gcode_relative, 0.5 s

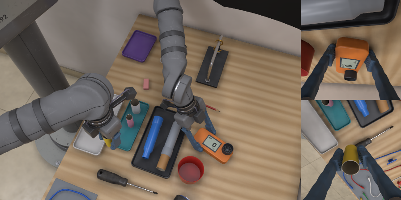R 561 -113 198, 1 0 -100, 100 -5 1, 28. L 748 115 21, 50 -1 -87, 2 100 0, 61. Camera 864 -263 1014, -31 34 -89, 78 62 -4

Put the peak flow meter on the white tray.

T1 G91 G1 X0.0 Y0.0 Z0.0 A0.0 B0.0 C0.0 S22.3
T2 G91 G1 X-0.2 Y-0.3 Z38.5 A0.0 B0.0 C0.0 S51.3
